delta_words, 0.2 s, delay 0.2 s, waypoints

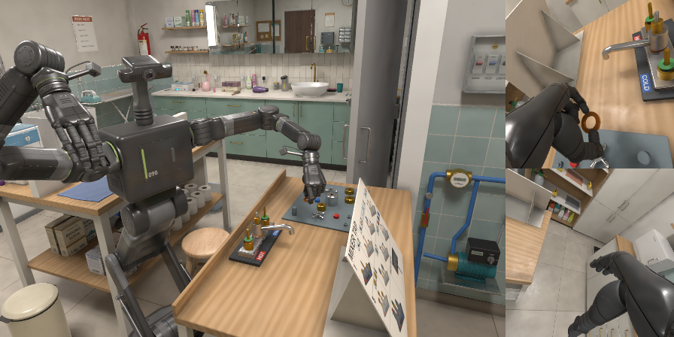R -366 238 699, 0 100 0, 72 0 -69, 96, tips 15 -12 123, 21 106 124, 4 106 125, -13 107 122, -28 104 102. L 185 599 1146, -4 100 2, -8 -2 100, 19, tips 18 -22 107, 17 -67 108, 6 -45 63, -10 -42 56, -22 -41 51. Base. Camera 703, -1 37 93, 100 4 0

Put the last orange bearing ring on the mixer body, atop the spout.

R right 0 L left 91 up 21 near 56 tipnear 1 tipright 2 close 15t498496497i501508497m500500500r500499500l501501501 B500500500
